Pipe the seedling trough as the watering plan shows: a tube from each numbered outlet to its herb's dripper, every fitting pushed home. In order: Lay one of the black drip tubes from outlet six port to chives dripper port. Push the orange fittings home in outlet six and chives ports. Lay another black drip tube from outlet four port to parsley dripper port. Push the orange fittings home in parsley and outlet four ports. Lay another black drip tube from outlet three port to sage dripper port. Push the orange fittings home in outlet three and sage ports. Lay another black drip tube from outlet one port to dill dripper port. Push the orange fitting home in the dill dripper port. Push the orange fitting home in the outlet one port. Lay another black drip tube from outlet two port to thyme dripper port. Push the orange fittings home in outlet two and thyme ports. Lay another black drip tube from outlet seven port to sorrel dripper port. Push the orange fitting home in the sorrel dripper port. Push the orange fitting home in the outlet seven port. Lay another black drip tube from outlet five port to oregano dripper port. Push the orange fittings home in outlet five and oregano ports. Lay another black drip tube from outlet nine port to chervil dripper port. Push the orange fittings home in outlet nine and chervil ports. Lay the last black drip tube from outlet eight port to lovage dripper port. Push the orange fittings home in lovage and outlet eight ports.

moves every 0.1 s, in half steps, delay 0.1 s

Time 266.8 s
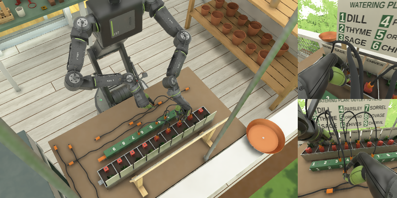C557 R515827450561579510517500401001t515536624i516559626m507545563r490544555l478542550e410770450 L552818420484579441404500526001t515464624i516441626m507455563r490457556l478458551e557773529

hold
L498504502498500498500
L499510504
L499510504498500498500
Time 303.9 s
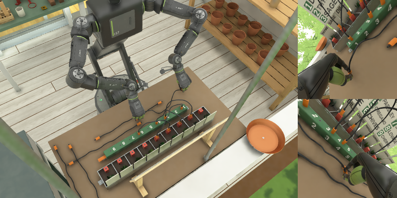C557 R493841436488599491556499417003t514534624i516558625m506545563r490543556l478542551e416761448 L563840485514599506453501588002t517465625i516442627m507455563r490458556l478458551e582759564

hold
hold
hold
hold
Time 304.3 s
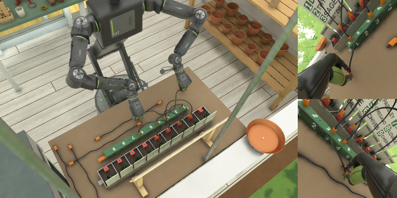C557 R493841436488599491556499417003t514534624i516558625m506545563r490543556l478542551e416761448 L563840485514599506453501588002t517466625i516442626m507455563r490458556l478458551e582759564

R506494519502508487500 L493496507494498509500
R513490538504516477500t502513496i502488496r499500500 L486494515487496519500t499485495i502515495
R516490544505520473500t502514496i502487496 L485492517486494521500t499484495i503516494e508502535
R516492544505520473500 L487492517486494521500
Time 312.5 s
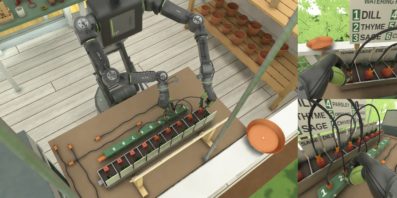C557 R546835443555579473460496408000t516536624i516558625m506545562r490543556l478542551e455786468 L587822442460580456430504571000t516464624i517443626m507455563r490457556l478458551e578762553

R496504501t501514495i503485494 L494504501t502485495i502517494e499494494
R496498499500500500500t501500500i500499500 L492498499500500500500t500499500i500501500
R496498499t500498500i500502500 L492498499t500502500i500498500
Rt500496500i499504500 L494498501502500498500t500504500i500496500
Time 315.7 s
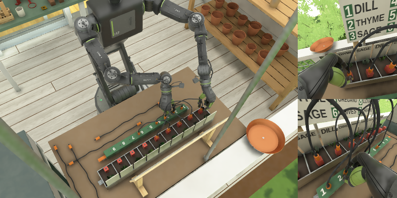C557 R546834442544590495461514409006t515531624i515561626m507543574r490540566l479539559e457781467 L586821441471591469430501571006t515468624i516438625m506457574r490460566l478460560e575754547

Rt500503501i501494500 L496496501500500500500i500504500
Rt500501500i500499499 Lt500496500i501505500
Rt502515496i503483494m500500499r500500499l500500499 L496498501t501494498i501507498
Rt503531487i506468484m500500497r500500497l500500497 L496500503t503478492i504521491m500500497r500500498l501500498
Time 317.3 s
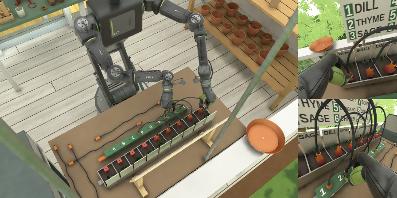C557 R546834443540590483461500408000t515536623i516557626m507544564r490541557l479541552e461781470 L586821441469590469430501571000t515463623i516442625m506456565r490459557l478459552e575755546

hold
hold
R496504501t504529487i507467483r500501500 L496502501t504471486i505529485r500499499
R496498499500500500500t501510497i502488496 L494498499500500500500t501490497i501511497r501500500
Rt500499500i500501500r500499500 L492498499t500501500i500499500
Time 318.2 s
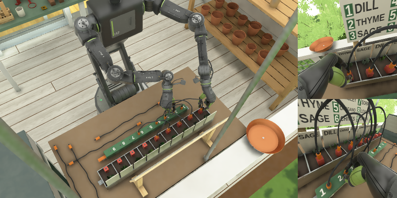C557 R546834443539590483461500408009t515530624i515563626m507544564r490541557l478541552e460781469 L586821441469590470430500572008t515469624i516437625m506456564r490459558l478458552e576755547

Rt501497500i500504499m500500505r500501505l500498506 Lt500504500i499497500m500501507r500501504l500501503
Rm500500504r500499505 Lr500501503l501501506
Rr500500504l501499504 Lt500500501i500501500r500500502
Rm500500502r500499503 Lm500500502r500500502l501501504
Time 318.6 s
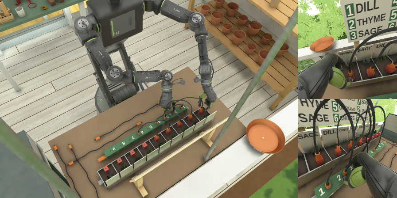C557 R545834443540590483461500408014t515527624i515567625m507543570r490540564l478539558e460781469 L587820442469590470430500572013t515473624i515433625m506457570r490461563l479461557e576754547

R496498499506500497500m499500502r500500502l501500502 L496498501502500500500m500500502r500500502l500500502
R494498499511500496500m499500502r500500502 L496498499m500500502r500500502
Rm500500502 L493498497m500500502l500500501
Rm500500502 L494498499500500502500m500500502r500499501
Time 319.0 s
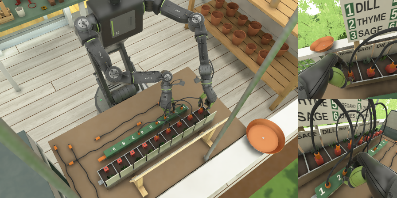C557 R545834443541590488461506408013t515527624i515567625m506543572r490540566l479539560e459781468 L586821441469591471430499572013t515473625i515433625m507457572r490461565l479461559e575755546

Rm500500502 Lm500499502
Rm500501502
hold
hold
R498496500496500501500
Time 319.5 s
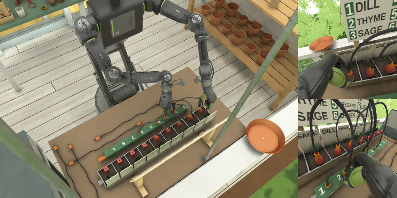C557 R545834443541590488461506408014t515527624i515567625m506543574r490540566l479539560e459781468 L586821441468590471430498572013t515473625i515433625m507456574r490460566l479461560e575755546

R500496500494500501500
R500496502496500501500
hold
hold
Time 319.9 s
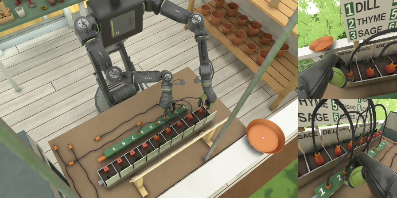C557 R545834443540590486461503408014t515527624i515567625m506544574r490540566l479539560e460781468 L586821441468590471430498572013t515473625i515433625m507456574r490460566l479461560e575755546

hold
R496498501496500501500t500504500i500496500 L496496503497500496500t500494500i500505500
R496498503 L494496503495500495500
R496498503498500500500 Lt500494500i500505500
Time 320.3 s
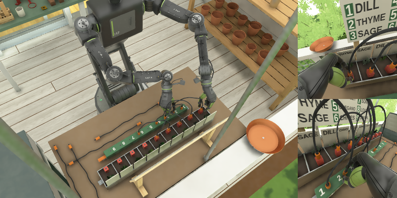C557 R545834443540590484461501408010t515529624i516564625m506544574r490540566l479539560e460781469 L586820441470590469430501572007t515469625i515437625m507456574r490460566l479461560e576754547

Rt500503500i500496500 Lt500494500i501505500
Lt500495500i501505500
Rt499503500i500496500 Lt500494500i501505500
Rt499503500i500496500 Lt501491497i501509497m500500499
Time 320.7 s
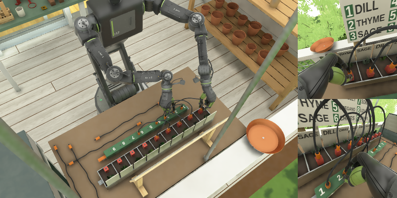C557 R545834443540590484461501408005t515532624i516561625m506544574r490540566l479539560e460781469 L586820441470590469430502572002t515465625i516440626m507456574r490460566l479461560e576754547

Ri500496500 Lt503476489i504523489m500500497r500499498l500500498
R498500502t500499500i500499500 L496500503t505463480i507535479r500500497l501500497
R498502502t502514495i503485494m500500498r500500498l500500499 L496502501t505461477i508537477m500500497
R496504503t504529487i506472485m500500497r500500497l500500497 L496502501t505461478m500500497r499500497l501499497
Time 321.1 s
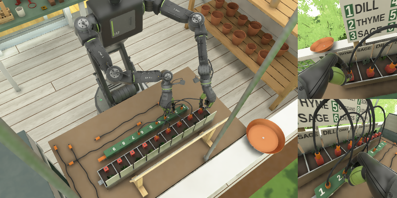C557 R545834443540590484461501408004t515533624i516559626m506544574r490540566l479539560e460781469 L586821441470590469430502572000t515463624i516442625m507456572r491460563l479461558e576754547

R498504500t506538480i508464478m500500497l501500497 L496504501m500500497r499500497
R500506500t505537480m500500497r500500497 L498506502502500500500m500500497l500500498
R500508500m500500497r500500497l501501497 L498510502502500502500m500500497r500499497l500500498
Rm500500497
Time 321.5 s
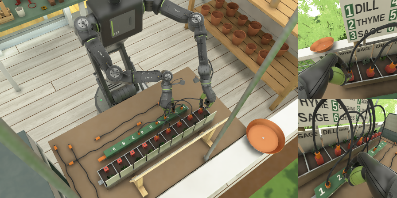C557 R545835443540590483461500408000t515536623i516557624m507544570r490540562l479539556e460782469 L586821441470590469430501571000t515462624i516442625m507456568r490460560l479460555e575755547

R500508500500500502500t505536481m500500497r500500497l500500498 Lm500500497r500499497l500499498
Rm500500497r500500497l500500498
Lm500500497r500499498l500499498
Rm500500497r500501498l500501498
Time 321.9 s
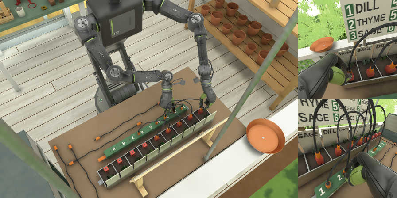C557 R545835443540590483461500408000t515536623i516557624m507544567r490540559l479540554e461782470 L586821441470590469430501571000t515462624i516442625m507456565r490459557l478459553e575755547

R498512500 L496506501t502478490i504522490m500500499
R498524500 L494500501t500498499i500502499m500500501r500501501l500500501
R498530502m500501498r499501499l500501499e503506508 L492498499500500500500t500502500i500498500e499492496
R496528503 L494498499t500504500i499497500
Lt501509500i500493500m500500502r500500502l500500501
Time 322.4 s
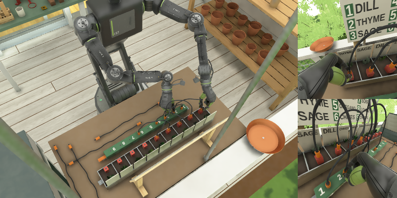C557 R545836443540590483460500408000t515536623i516556624m507545564r490541557l479541552e461782470 L586821441470590469430501571001t515464624i516440625m507456565r490459557l478459552e575755546

Rr500501499l500501499 Lt500510500i499492500r500502503l501501504
Lt500506500m500503505r500501506l500501503
Li500499500m500503505l500500503
Lt500499500i500502500l500500502
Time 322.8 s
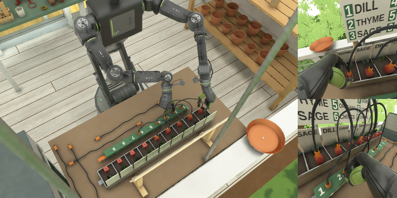C557 R545836443540590483460500408000t515536623i516556624m507545563r490542556l478542551e461782470 L585821441469590469430501571014t515474624i515432625m507457567r490461561l478460555e575754546

Lm499500502r500500502
Lm499499502r500500502l500500502
hold
Ll501500501
L502498498m500499501l501501501
L502500498m500499501
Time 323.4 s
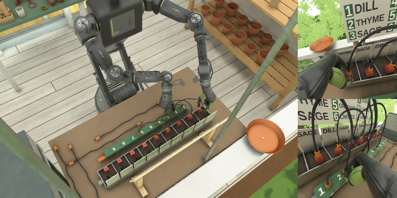C557 R545836443540590483460500408000t515536623i516556624m507545563r490542556l478542551e461782470 L585821441469590469430501571012t515473624i515433625m506458572r490460565l478460559e575754546

hold
Lm500499501
Lm500499501
Lt500497500i500504500m500499501
L498496500498500498500t500496500
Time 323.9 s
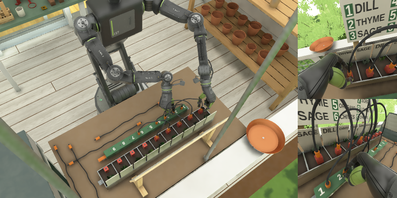C557 R545836443540590483460500408000t515536623i516556624m507545563r490542556l478542551e461782470 L586821441469590469430501571012t515473624i515433625m506457573r490460566l479461559e575755546

L498496500497500496500i500504500
Lt500497500i501505500
Lt500497500
Li500505500
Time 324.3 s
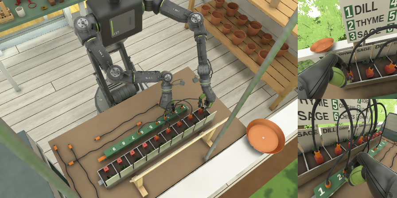C557 R545836443540590483460500408000t515536623i516556624m507545563r490542556l478542551e461782470 L586821441471590468430503571006t515468624i516439625m506457574r490460566l479461559e575754546

Lt500497500i500505500
Lt500497500i499500500
Lt501488496i502513495m500500499r500499499
Lt503473489i506527487m500500497r500500498l500500497
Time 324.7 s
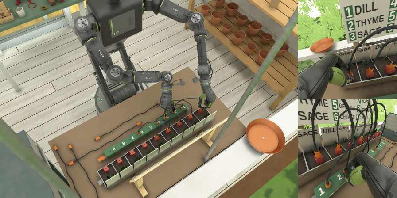C557 R545836443540590483460500408000t515536623i516556624m507545563r490542556l478542551e461782470 L586820441471590468430503571002t515466624i516441626m506456574r490460565l479461559e575754546

L500502500t505462480i508538477r500500497
L498504500m500500497r500500497l501500497
L498506500t505463480i508537477m500500497r500500497l501499498
L500508500m500500497r500500497l501499498
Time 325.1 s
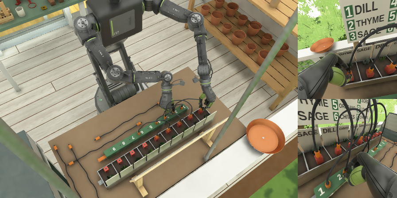C557 R545836443540590483460500408000t515536623i516556624m507545563r490542556l478542551e461782470 L586821441471590468430503571000t516464623i516443625m506456570r490460562l479460556e575754546

L502510502502500502500m500500497r500500497l500500498
Lm500500497r500500497l500500498
L500510502502500502500
Lm500500497r500499498l500499498
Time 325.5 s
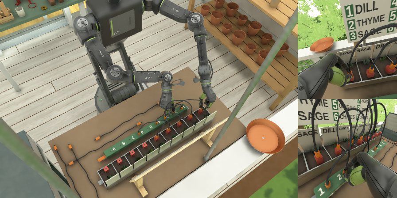C557 R545836443540590483460500408000t515536623i516556624m507545563r490542556l478542551e461782470 L586821441470590468430502571000t516464623i516443625m506456567r490460559l479460553e575755546

hold
L500512502
L501524506i508538477m500499498r499499499l500499499
L499538508
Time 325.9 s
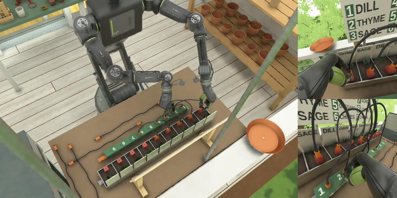C557 R545836443540590483460500408000t515536623i516556624m507545563r490542556l478542551e461782470 L586821441470590468430502571000t517464623i516443625m506456565r491459557l479459552e575755546

L499538508
L499536508i508538477r500499499
hold
hold
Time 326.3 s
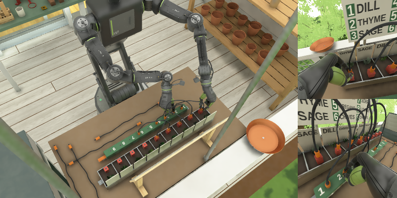C557 R545836443540590482460500408000t516536623i516556624m507545563r490542556l478542551e461782470 L587822441470589466430503571000t521462623i516442625m506455563r490458556l478458551e575756547

L496516503504500499500t499472486i506532483r500499500
L496502499500500500500t499489496i502513495
L496500499t500501500i500499500r500501500
L496500499502500498500t500503500i500497500r500501500
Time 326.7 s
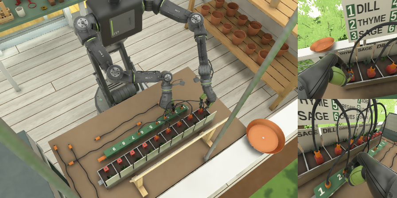C557 R545836443540590483460500408000t515536623i516556624m507545563r490542556l478542551e461782470 L587822441470589466430503571000t521464623i516441625m507455563r490458556l478458551e576756547

L495496497511500494500t500504500i500496500
L495492495519500490500t497508501i500493500m500500503r500502502l500500502
L495490497513500492500t495508501i499493500m500501507r500501506l500501503
Lt495505501i499496500m500501504l500501505
